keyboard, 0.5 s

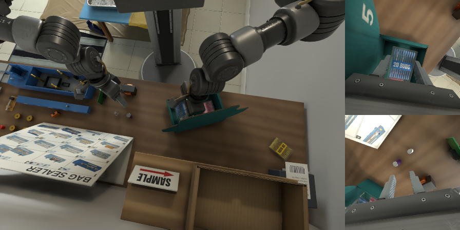R -225 583 213, 20 95 -24, -75 30 58, 36. L 26 580 179, -25 96 -6, -24 0 97, 59. Base. Camera 1456, -3 97 26, 100 3 0

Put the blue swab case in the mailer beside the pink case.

L> f41 s1 x4
